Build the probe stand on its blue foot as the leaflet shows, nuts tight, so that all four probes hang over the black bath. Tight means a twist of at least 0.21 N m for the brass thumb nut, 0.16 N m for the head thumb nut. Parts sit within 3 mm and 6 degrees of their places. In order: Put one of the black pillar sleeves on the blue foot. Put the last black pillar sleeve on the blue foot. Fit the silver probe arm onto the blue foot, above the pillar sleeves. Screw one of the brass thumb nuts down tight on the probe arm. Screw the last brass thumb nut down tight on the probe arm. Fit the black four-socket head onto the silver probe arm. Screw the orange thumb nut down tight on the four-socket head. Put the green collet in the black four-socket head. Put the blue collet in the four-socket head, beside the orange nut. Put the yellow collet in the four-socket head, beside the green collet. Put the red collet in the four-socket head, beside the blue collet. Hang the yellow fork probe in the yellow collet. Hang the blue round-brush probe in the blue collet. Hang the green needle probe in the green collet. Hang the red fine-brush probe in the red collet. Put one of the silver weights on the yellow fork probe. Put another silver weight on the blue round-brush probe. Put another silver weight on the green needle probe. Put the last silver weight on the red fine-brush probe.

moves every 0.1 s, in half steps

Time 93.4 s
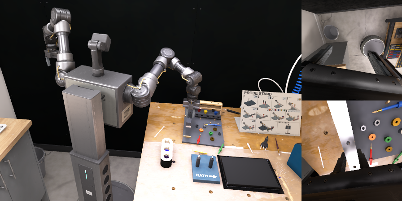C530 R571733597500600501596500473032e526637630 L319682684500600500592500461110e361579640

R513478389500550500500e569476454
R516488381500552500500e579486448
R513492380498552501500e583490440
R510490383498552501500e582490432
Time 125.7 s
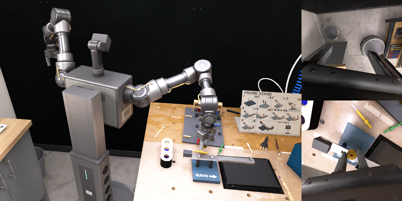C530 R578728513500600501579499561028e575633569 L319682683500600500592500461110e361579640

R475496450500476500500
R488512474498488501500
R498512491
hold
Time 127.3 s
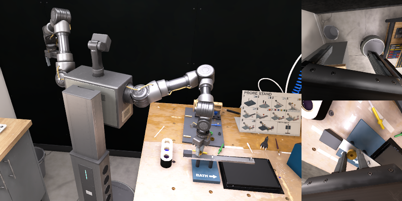C530 R572734509500600500571500570028e578638563 L319682684500600500592500461110e361579640

R498518501
R498512501
hold
hold
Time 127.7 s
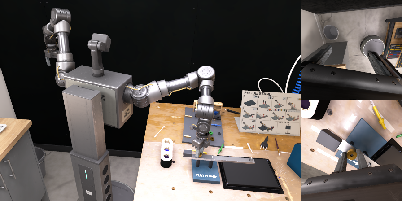C530 R572737509500600500571500570028e579639562 L319682684500600500592500461110e361579640

hold
R498502501500546500500
R498502501500594500500
R498502501501616502500
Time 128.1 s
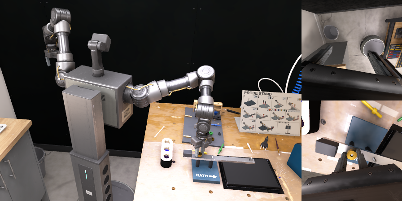C530 R572737509500600500594500535028e578639562 L319682684500600500592500461110e361579640

R498502501501616502500
R501500502501618502500
R501500502500618500500
R500500500500618500500
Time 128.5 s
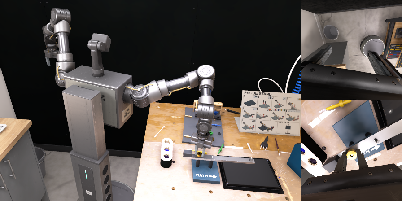C530 R572737509500600500592500462028e578638562 L319682683500600500592500461110e361579640

R500500500500616500500
R500500500500616500500
R500500500500616500500e497486490
R500500500500614500500
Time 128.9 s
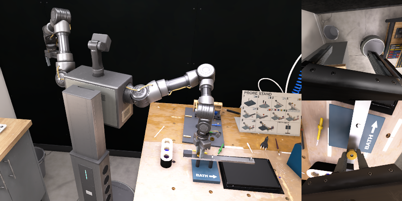C530 R573737508500600500523500403028e578635560 L319682684500600500592500461110e361579640

R500500500500616500500
R500500500500616500500
R499500498500616500500
R499500498500616500500
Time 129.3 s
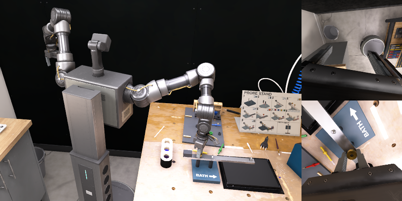C530 R573737508500600500442500418028e577634559 L319682684500600500592500461110e361579640

R499500498500616500500
R499500498500616500500
R499500498500616500500
R499500498502618499500
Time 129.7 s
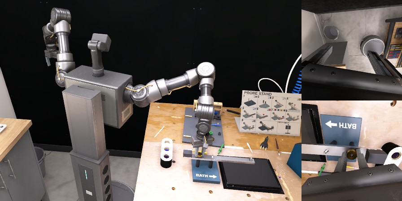C530 R572737508500600500401500489028e577632558 L319682684500600500592500461110e361579640

R499500498502616499500
R497500500501616502500
R497500500501616502500
R497500500500616500500e496486493
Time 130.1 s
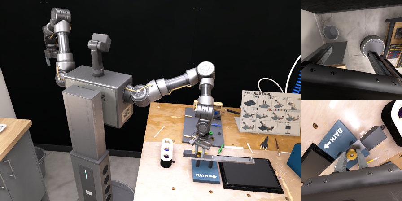C530 R572737508501600501426500567028e577631557 L319682684500600500592500461110e361579640

R497500500500616500500
R498500501501616502500
R498500501501610502500
R498500501501570502500
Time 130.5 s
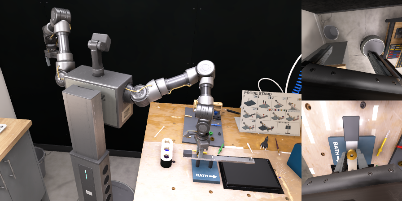C530 R572737508501600500489500599028e576628556 L319682684500600500592500461110e361579640

R498500501500526500500
hold
hold
R499500498500500500514
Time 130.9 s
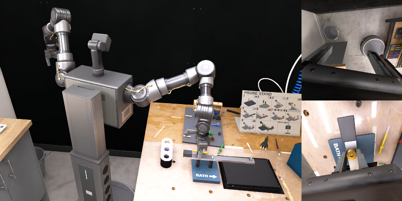C530 R572737508501600500500500600028e576628556 L319682684500600500592500461110e361578640

R499500498500500500509
hold
hold
R500500500500492500500
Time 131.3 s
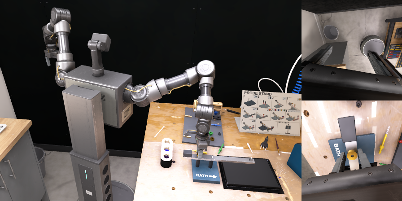C530 R572737508501600500500500600037e576628556 L319682684500600500592500461110e361578640

R500500500500454500500
R500498500500410500500
R502498499500388500500
R502500499500386500500
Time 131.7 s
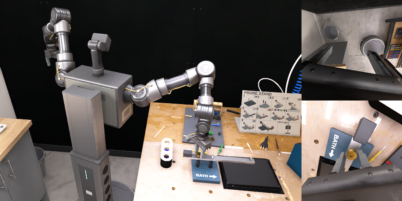C530 R572737508500600501440500580037e576629556 L319682684500600500592500461110e361578640

R502500499500384500500
R502500499500384500500
R502500499499382498500
R500500500499384498500
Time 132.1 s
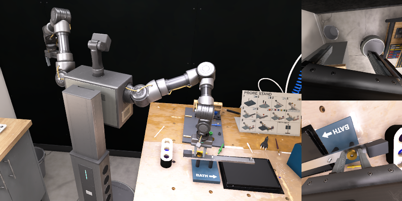C530 R572737508500600500402500519037e577632557 L319682684500600500592500461110e361578640

R501500502500384500500
R501500502500384500500e500502503
R501500502500384500500
R500500500500384500500
